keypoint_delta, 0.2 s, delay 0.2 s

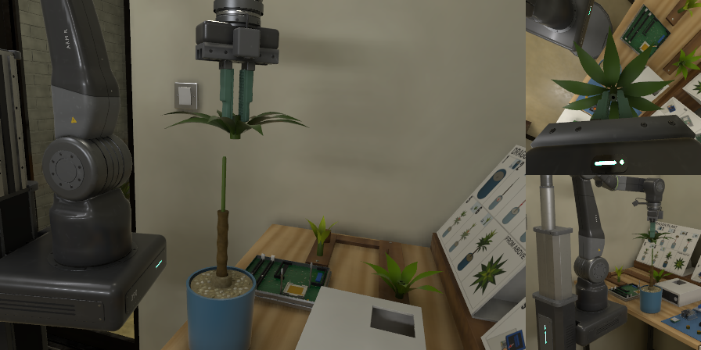R -39 28 549, 0 100 0, 91 0 41, 14. Base. Camera 407, 1 21 98, 100 -5 0

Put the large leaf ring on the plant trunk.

R487511488512501505486501493 B500500500
